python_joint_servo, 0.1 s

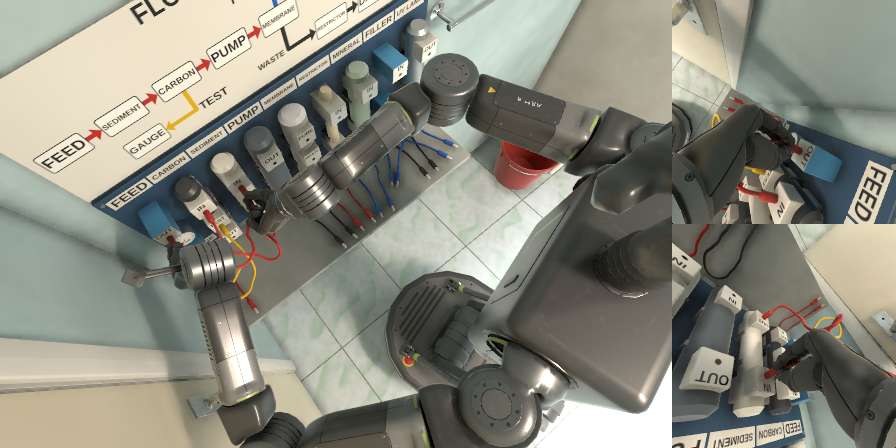R joints 93 -6 -89 75 -126 68 96, 557 172 306, 97 9 -21, -23 37 -90, 0, tips 14 43 124, 24 52 126, 6 54 126, -10 41 63, -21 40 57. L joints 70 53 -56 95 -132 84 -4, 606 347 307, 89 -25 -39, 16 -62 77, 0, tips 13 -43 122, 25 -53 126, 6 -53 127, -10 -40 63, -22 -39 57. Torso joints 379. Base. Camera 151 279 972, 31 -23 -92, -79 -61 -11
right.servo_j([1.615, -0.097, -1.548, 1.313, -2.205, 1.183, 1.682])
right.gripper.move(0.000)
right.move_thumb(0.014, 0.043, 0.124)
right.move_index(0.024, 0.052, 0.126)
right.move_middle(0.006, 0.054, 0.126)
right.move_ring(-0.010, 0.041, 0.063)
right.move_little(-0.021, 0.040, 0.057)
left.servo_j([1.226, 0.917, -0.977, 1.662, -2.296, 1.467, -0.063])
left.gripper.move(0.000)
left.move_thumb(0.013, -0.043, 0.122)
left.move_index(0.025, -0.053, 0.126)
left.move_middle(0.006, -0.053, 0.127)
left.move_ring(-0.010, -0.040, 0.063)
left.move_little(-0.022, -0.039, 0.057)
torso.move(0.379)
base.move(0.000, 0.000, 0.000)

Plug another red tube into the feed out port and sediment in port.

right.servo_j([1.620, -0.102, -1.550, 1.330, -2.219, 1.207, 1.709])
right.move_thumb(0.016, 0.049, 0.122)
right.move_index(0.023, 0.047, 0.124)
right.move_middle(0.006, 0.046, 0.123)
right.move_ring(-0.010, 0.041, 0.062)
left.servo_j([1.221, 0.923, -0.974, 1.674, -2.299, 1.458, -0.058])
left.move_thumb(0.016, -0.046, 0.122)
left.move_index(0.024, -0.047, 0.125)
left.move_middle(0.006, -0.046, 0.124)
left.move_ring(-0.010, -0.041, 0.063)
left.move_little(-0.021, -0.040, 0.056)
base.move(0.000, 0.000, -0.001)
